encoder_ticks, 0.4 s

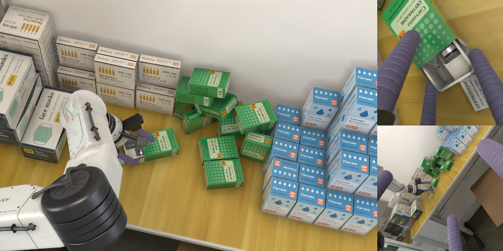R joints 144 67 34 125 41 -30 79, 554 -93 278, 33 94 -7, 94 -33 -10, 116. L joints 124 -2 -67 131 129 -68 59, 377 618 35, 44 25 -86, 3 -96 -26, 71. Torso joints 564. Camera 537 -16 1234, -3 52 -85, 98 20 9
3686,2812,2429,3469,2514,1704,2943,116,3464,2029,1280,3539,3513,1277,2716,71,564

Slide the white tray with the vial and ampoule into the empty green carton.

3686,2812,2430,3469,2514,1704,2943,116,3465,2028,1279,3540,3512,1277,2716,84,564
